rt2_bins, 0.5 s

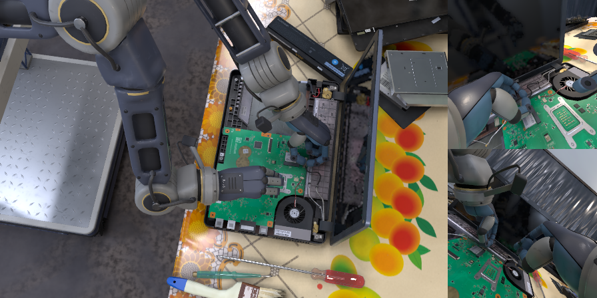R 823 -226 86, 67 27 -69, 72 0 69, 0, tips 17 37 67, 14 40 105, 5 37 62, -8 34 56. L 880 -172 27, 0 -56 -83, -100 1 0, 0, tips 15 -30 90, 16 -43 92, 6 -37 57, -8 -35 50. Camera 790 -483 936, -8 33 -94, 99 16 -2

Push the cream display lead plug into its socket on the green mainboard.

0 152 139 106 91 140 177 255 128 128 128 128 128 128 128 128 128 128 128 128 128 128 128 128 128 128 253 128 128 128 128 128 128 128 128 128 128 128 128
